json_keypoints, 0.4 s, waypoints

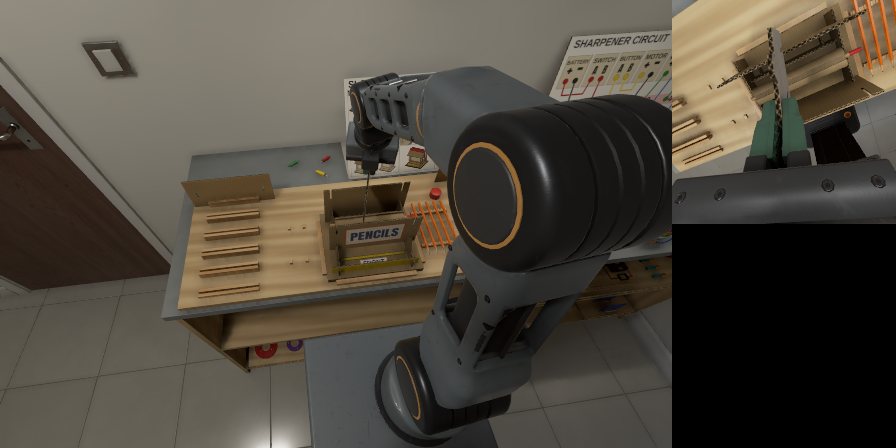R 478 17 288, 25 -8 -96, -27 -96 1, 4. Base. Head -8 55. Camera 11 156 753, 57 -8 -82, -14 -99 0
{"arm": {"points": [447.5, 26.6, 403.3, 481.1, 28.6, 287.4, 474.6, 5.9, 287.6]}, "base": [0.0, 0.0, 0.000], "head": [-0.141, 0.959]}

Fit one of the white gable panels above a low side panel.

{"arm": {"points": [436.4, 98.2, 393.9, 468.0, 107.8, 278.1, 467.8, 87.8, 278.1]}, "base": [0.2, 0.0, 0.000], "head": [-0.142, 0.959]}
